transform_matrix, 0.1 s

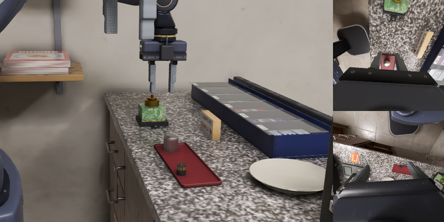R 306 -267 309, 0 0 -100, 0 100 0, 110. L 567 56 136, 0 0 -100, 96 -29 0, 38. Camera 10 -859 348, 51 82 -25, 85 -52 3
right matrix: -1.000 0.002 -0.001 0.306 0.002 1.000 0.000 -0.267 0.001 0.000 -1.000 0.309; gripper: 0.110
left matrix: 0.285 0.959 -0.003 0.567 0.959 -0.285 0.000 0.056 -0.001 -0.003 -1.000 0.136; gripper: 0.038

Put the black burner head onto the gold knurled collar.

right matrix: -1.000 0.002 0.000 0.305 0.002 1.000 0.001 -0.268 0.000 0.001 -1.000 0.309
left matrix: 0.123 0.992 -0.004 0.547 0.992 -0.123 0.000 0.007 -0.001 -0.004 -1.000 0.128
